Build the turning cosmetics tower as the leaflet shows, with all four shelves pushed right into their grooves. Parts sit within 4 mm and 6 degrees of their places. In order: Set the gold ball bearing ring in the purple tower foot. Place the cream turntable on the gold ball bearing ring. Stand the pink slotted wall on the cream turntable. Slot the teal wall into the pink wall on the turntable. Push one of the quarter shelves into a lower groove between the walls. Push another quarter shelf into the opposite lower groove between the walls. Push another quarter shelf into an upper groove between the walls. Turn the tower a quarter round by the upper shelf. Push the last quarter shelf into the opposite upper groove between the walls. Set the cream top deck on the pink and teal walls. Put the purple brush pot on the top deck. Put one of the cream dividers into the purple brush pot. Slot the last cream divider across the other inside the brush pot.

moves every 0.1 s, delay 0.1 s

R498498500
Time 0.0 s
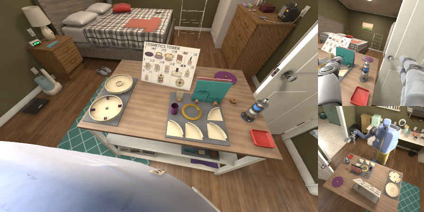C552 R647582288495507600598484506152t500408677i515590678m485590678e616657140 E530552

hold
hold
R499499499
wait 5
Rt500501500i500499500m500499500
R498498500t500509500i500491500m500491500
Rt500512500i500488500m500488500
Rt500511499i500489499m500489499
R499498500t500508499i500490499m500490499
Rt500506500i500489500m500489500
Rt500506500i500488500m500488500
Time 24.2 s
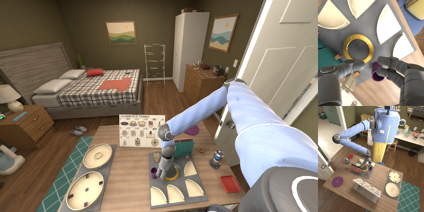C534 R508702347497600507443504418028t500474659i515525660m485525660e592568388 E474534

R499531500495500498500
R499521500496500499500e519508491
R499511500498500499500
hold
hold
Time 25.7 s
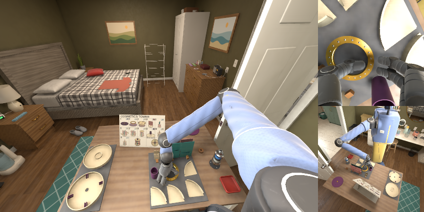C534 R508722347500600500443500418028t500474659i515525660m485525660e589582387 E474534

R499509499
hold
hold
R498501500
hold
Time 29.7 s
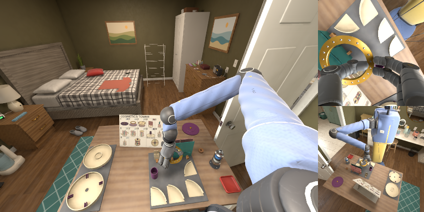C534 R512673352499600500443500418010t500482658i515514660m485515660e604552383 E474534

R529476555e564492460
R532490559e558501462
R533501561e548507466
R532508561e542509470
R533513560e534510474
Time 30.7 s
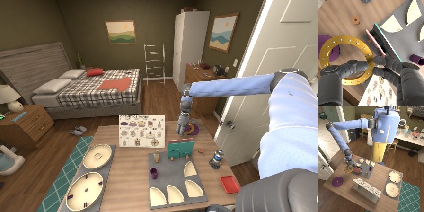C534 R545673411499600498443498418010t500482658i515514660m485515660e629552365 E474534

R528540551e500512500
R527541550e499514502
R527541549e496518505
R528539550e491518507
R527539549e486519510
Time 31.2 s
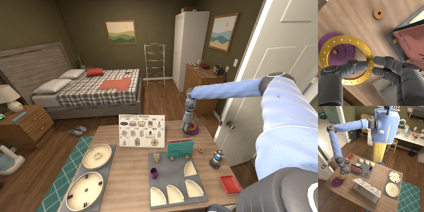C535 R559694437499600498443498418010t500482658i515514660m485515660e622558371 E474534

R525537546e483520511
R521533539
R514530527
R507529515
R501524506
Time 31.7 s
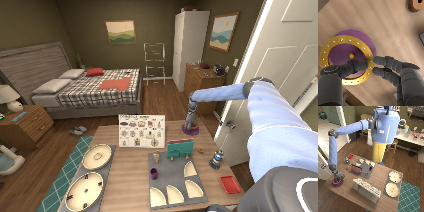C535 R570710455499600498443498418010t500482658i515514660m485515660e613564375 E474534

R499520501
R498512499
hold
hold
hold
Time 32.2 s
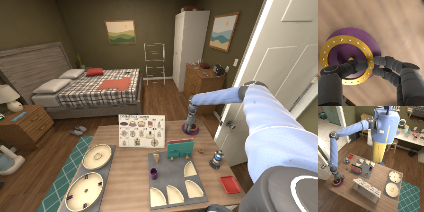C535 R571717456499600500443499418010t500482658i515514660m485515660e611569376 E474534

hold
hold
hold
hold
hold
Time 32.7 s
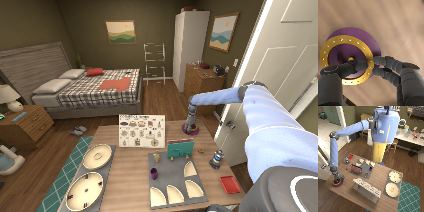C535 R571718457499600500443499418010t500482658i515514660m485515660e610569377 E474534

hold
hold
hold
hold
R499500499
hold
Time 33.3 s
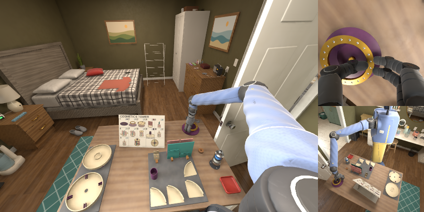C535 R571718456499600500443499418010t500482658i515514660m485515660e611569376 E474534

hold
hold
R498505501497500501500
R499508503495500502500
R499511503495500502500
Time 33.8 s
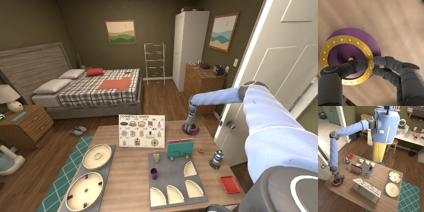C535 R571718457499600498443498418010t500482658i515514660m485515660e610569377 E474534

R498511502496500501500
R498510499
R496507497
R497505496
R497503497502500499500t500515492
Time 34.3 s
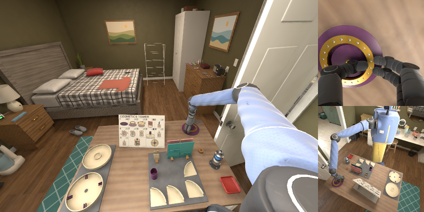C535 R571723456496600493443492418010t500482658i515514660m485515660e605573378 E474534

hold
hold
hold
hold
hold
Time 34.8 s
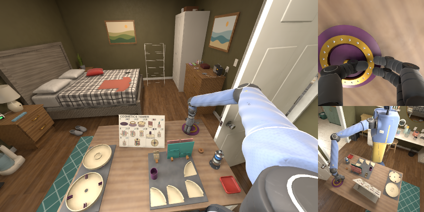C535 R571723456497600494443494418010t500482658i515514660m485514660e606573379 E474534

hold
R498502500
R498502500
hold
hold
R499502500t500508496i500492496m500492496
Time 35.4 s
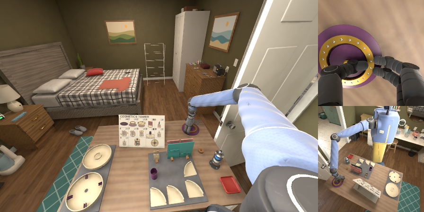C535 R571723456497600495443494418010t500482658i515514660m485514660e606573378 E474534

Rt500501500i500499500m500499500
Rt500498500i500501500m500501500
Rt500497500i500503500m500503500
Rt500496499i500503499m500503499
Rt500496500
Rt500496501i500502500m500502500
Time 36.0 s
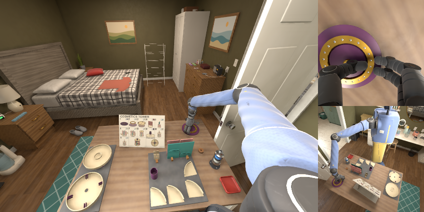C535 R571723457497600495443494418015t500480657i515518660m485518660e606573379 E474534

Rt500496501
Rt500495502
hold
Rt500495502
Rt500495502
Rt500494502
R499498501t500494503
R499489501
R499479500e507490498
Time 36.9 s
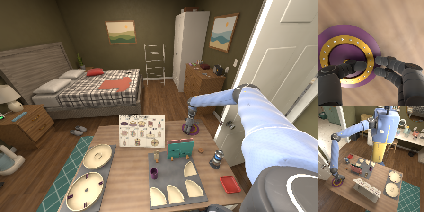C534 R571723457498600495443495418020t500476658i515519660m485519660e606573380 E474534

R498472500t500503500i500501500m500501500
R498471499t500505499
R498476498m500501500
R498485498499500500500
hold
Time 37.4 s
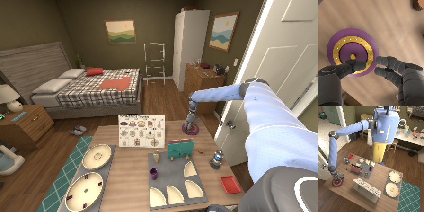C535 R570710456497600495443494418019t500478659i515519660m485520660e611564376 E474534

hold
hold
hold
hold
Ri500501500
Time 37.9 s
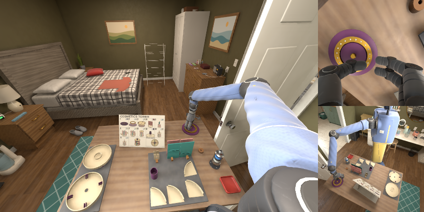C535 R571708457497600494443494418019t500478659i515520660m485520660e611564377 E474534

R498501500t500492508i500509508m500508508
Rt500473518i500530518m500530518
Rt500450519i500547519m500548519
Rt500445509i500553509m500554509
Rt500459500i500536501
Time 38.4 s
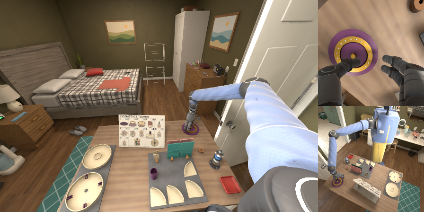C535 R570709456497600494443493418076t500450677i515549678m485549678e610564376 E474534

Rt500478497i500519498m500520498
Rt500492498i500511498m500511498
hold
R497501500t500504499i500497499m500497499
R491495495502498499500t500511500i500489500m500488500
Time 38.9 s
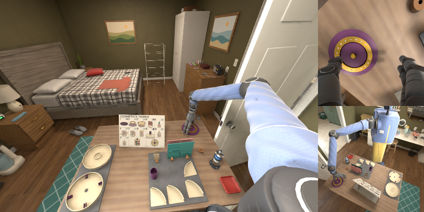C535 R571708456497600494443493418152t500409677i515590678m485590678e611564377 E474534

R484488489505494499500t500511500i500489500
R475480481509491499500t500510499i500490499m500490499
R467475475511488498500t500507499i500490499m500490499
R460468471513485498500t500506500i500489500m500489500e529487481
R456465468515483497500t500506500i500488500m500488500e527488481
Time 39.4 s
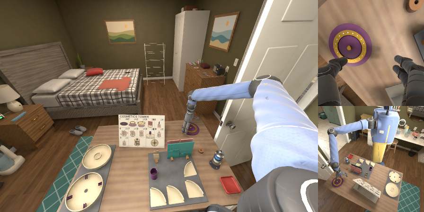C535 R562701449499600506453505412126t500424677i515573678m485573678e619559371 E474534

R454465466515483497500t500507500i500488500m500488500e525491481
R454467466515483498500t500508500i500488500m500488500e523495483
R453469466514483498500t500508500i500488500m500488500e520496484
R453473466513483498500t500509500i500488500m500488500e516497487
R451477466511482498500t500509500i500488500m500488500e510498493
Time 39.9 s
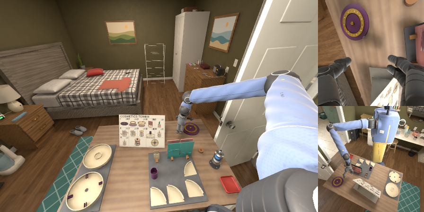C534 R537679431497593536486535408094t500436677i515552678m485553678e627551368 E474534

R450480466510482498500t500509500i500488500m500488500e507497494
R449483464508482498500t500509500i500488500m500488500
R448486462507482498500t500510500i500488500m500488500
R447489461506482498500t500511500i500488500m500488500e494501505
R445492460504482497500t500512500i500488500m500488500e487500508
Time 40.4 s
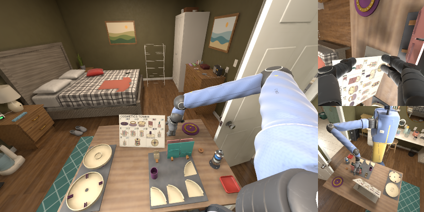C534 R512669412486586549517551415061t500451677i515534678m485535678e616549375 E474534

R445495460503482497500t500512500i500488500m500488500e484499509
R445499460501482497500t500512500i500495500m500495500e481502511
R445501460501482497500t500512500i500495500m500495500e478503511
R445502461500483497500t500513500i500497500m500496500e475504511
R446503462500483497500t500502500i500499500m500499500e472503511
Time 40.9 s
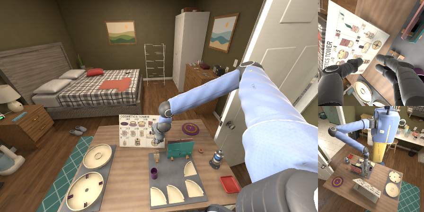C534 R487667393476585547543553427032t500468677i515523678m485523678e596547385 E474534

R445505462500482497500t500507498i500493498m500492498e471505510
R447510462499482497500t500504500i500499500m500499500e473508508
R448512462499482497500t500506499i500497499m500497499e474511506
R448516463498482497500t500512496i500492497m500492497e473516506
R448521463498481497500t500501500i500499500m500499500e473519505
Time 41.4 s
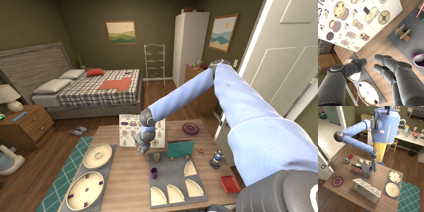C534 R460669373467586539567550445017t500478676i515518678m485518678e566547394 E474534

R449525465498481497500i500504502m500504502e474522504
R451528465497481497500i500506502m500506502e476524502
R453532467497481497500e478528500
R454536468496481497500e478528500
R455538470496481497500
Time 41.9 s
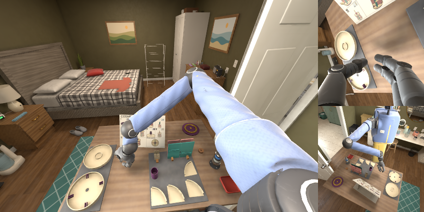C534 R435683354463590524585543469017t500479676i515519678m485519678e539558397 E474534

R456540470496481497500
R458541471496482497500
R459539472496482497500e475526494
R464535476496484498500e477519493
R470529481497487498500e482515494
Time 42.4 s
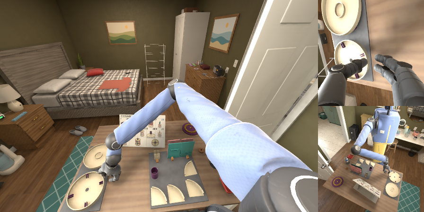C534 R413702337464593505593536496018t500479676i515519678m485519678e516573393 E474534

R478522486498491499500e492514496
R485515492499494499500
R492509497
hold
hold
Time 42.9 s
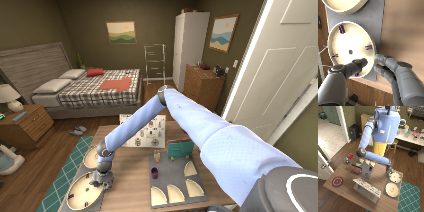C534 R403712330467594497594533510018t500479676i515520678m485519678e505580389 E474534

hold
hold
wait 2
R499510503499499500500
R499518505
R499522504
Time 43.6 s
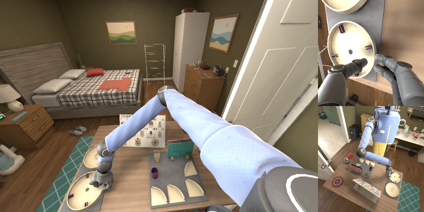C534 R403713330466594496594534510018t500479676i515519678m485519678e505581390 E474534

R499519502
R499512501
hold
hold
Rt500503500i500496500m500496500
Rt500504500i500495500m500495500
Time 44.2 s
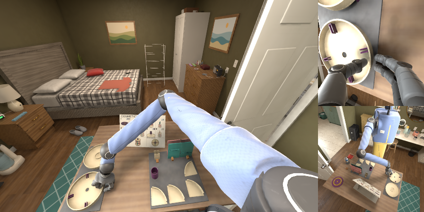C534 R403720331466594496594534510018t500479676i515519678m485519678e506586389 E474534

Ri500495500m500495500
Rt500504500i500495500m500495500
Rt500504500i500495500m500495500
Rt500504501i500495500m500495500
Rt500504501i500495500m500495500
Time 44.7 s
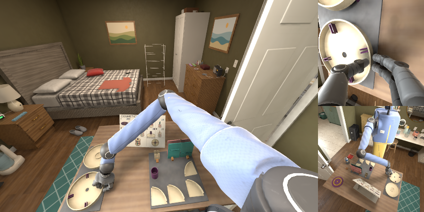C534 R403720331466594496594534510005t500485676i515512678m485512678e506586389 E474534

Rt500504498i500497498m500497498
Rt500514493i500489495m500489495
Rt500523487i500482491m500482491
R498502500t500525485i500480490m500480490
Rt500526485i500480490m500479490
Rm500480490
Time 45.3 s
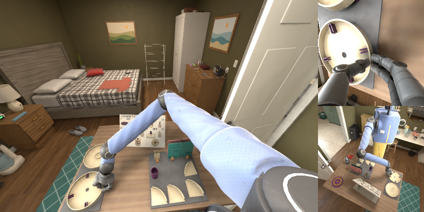C534 R403720331467594496594534510000t500488676i515509677m485508677e506586389 E474534

Rt500525486
hold
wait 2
R499490501
R501479501
R507472504500502500500
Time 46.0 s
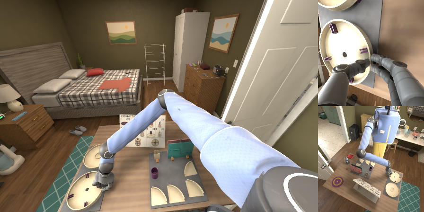C534 R403717331467594496594533510000t500488676i515509677m485508677e506585389 E474534

R517472507500504500500e532475512
R531473513499507499500e545474514
R544475516499510498500e555475514
R552475520499513498500e564475513
R555473521499513498500e570474511
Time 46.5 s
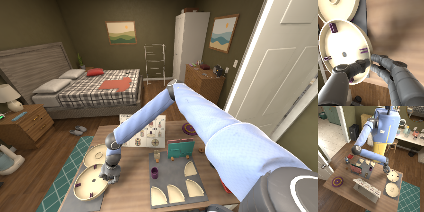C534 R419702337468595500595532498000t500488676i515508677m485508677e518573394 E474534

R557473521498513498500e574472507
R557473521499514498500e575471505
R557472522499514497500e576472501
R556473521499514497500e577474496
R556473521499514497500e581473492
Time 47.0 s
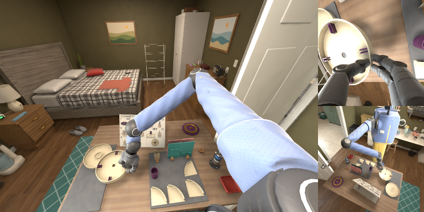C534 R448686348472596505592528474000t500488676i515509677m485508677e547558397 E474534

R557472521499514497500e584475487
R557472522499513497500e585475482
R557475521499513497500e587479477
R557472522499514498500e591479470
R558473523499514497500e591484465
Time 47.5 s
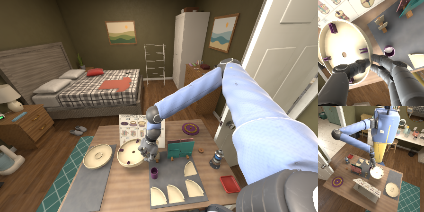C534 R482671359478597510583524450000t500488676i515508677m485508677e586543389 E474534

R557476524499514497500e590491460
R556477527500514497500e590495455
R556482530501514498500e587502450
R557484532501515498500e585508446
R556486535501515498500e581513444
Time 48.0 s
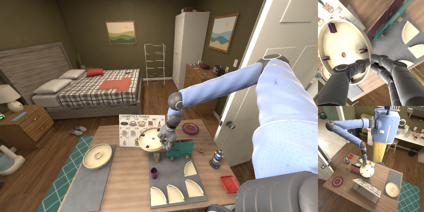C534 R509660372484598514570521432000t500488676i515508677m485508677e614538376 E474534

R556489537501515498500e574517443
R555493540501514498500e567520444
R554496541501514498500
R553498543502514498500
R553500544503515499500
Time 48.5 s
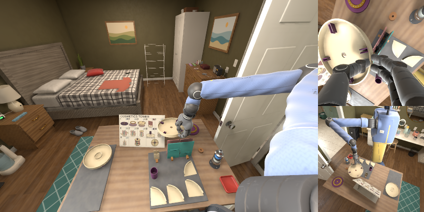C534 R538655392490598517551520416000t500488676i515508677m485508677e640542356 E474534

R552502544503515499500
R551503545503515499500e533520461
R547508548503515499500e523513471
R540515551503516499500e515512482
R529526554504518499500e504511496
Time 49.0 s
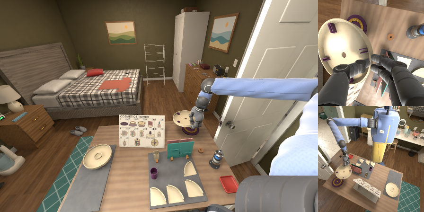C534 R564657415495597522527522406000t500488676i515508677m485508677e652548343 E474534

R517536554505519499500e494507508
R503544553505517499500e484505519
R491549548505516500500e475508528
R482551544505515500500e470508530
R478552540506514501500e466512532
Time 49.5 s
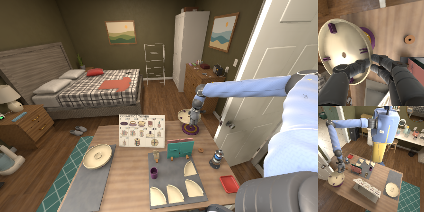C534 R567677441503596527498527404000t500488676i515509677m485508677e640549356 E474534

R477549536505513501500e467520529
R478545532505512501500e469523525
R483540524505509500500e480530516
R489533516504505500500e491531506
R495527508e497526501
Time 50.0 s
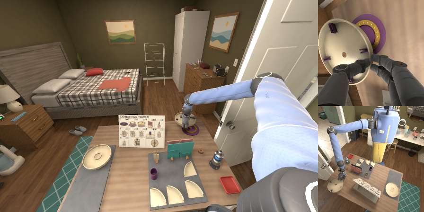C535 R558701456508595531478532408000t500488676i515508677m485508677e619556372 E474534

R497521503502501500500e499516500
R497513500
hold
hold
hold
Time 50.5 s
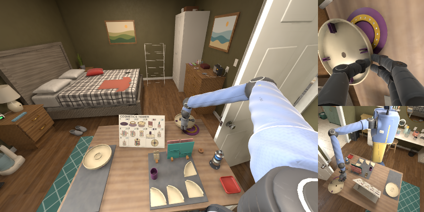C535 R557708458509594532477533408000t500488676i515508677m485508677e615563374 E474534

R499502501501500500500
hold
hold
hold
Rt500526485i500481491m500481491
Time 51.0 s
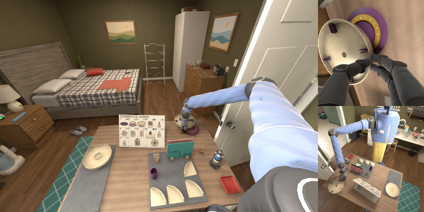C535 R558708458508594532477533409000t500488676i515508677m485508677e615563374 E474534

hold
hold
hold
hold
R497500499
hold
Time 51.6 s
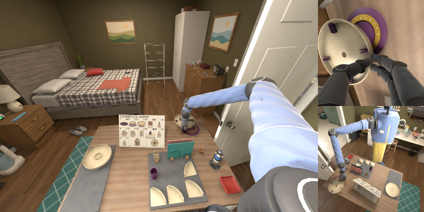C535 R558708458508594532477533409000t500488676i515509677m485508677e615563374 E474534

hold
hold
R505501493e518509488
R513501485e529513480
R520501478501500500500
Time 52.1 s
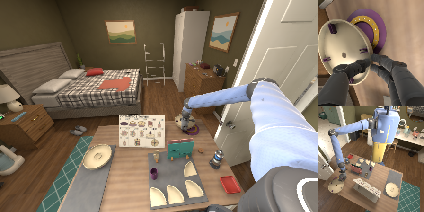C535 R559708456508594532477533409000t500488676i515509677m485508677e617563373 E474534

R521500476
R521501474501500500500
R518503476
R513508483
R507513490
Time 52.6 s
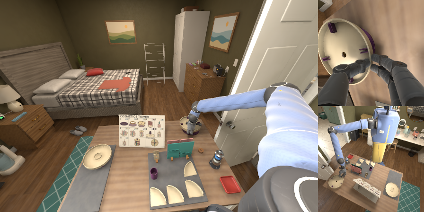C534 R570709443508594533477534409000t500488676i515509677m485508677e632565362 E474534

R502516496
R500516500
R499511501
hold
hold
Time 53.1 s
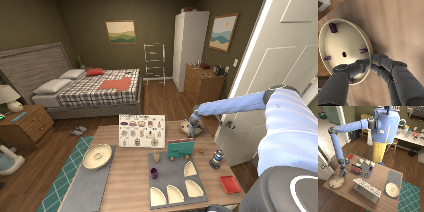C535 R572715442508594533477534409000t500488675i515509677m485508677e632567362 E474534

hold
hold
hold
hold
R497500500
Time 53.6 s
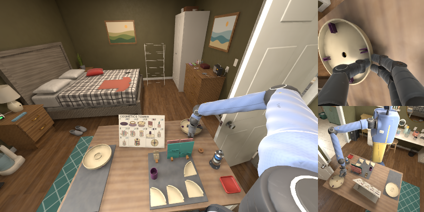C535 R572714442508594533477534409000t500488676i515509677m485508677e632567362 E474534

hold
hold
hold
R499502501
R498503500
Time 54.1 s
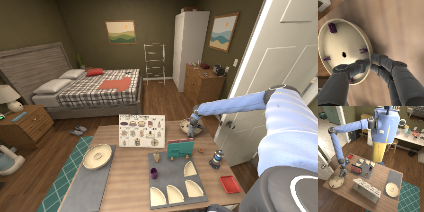C534 R572714442508594533477534409000t500488676i515509677m485508677e632567363 E474534

R498505500
R498505500
R498505500
R498505499e503502497
R498504499
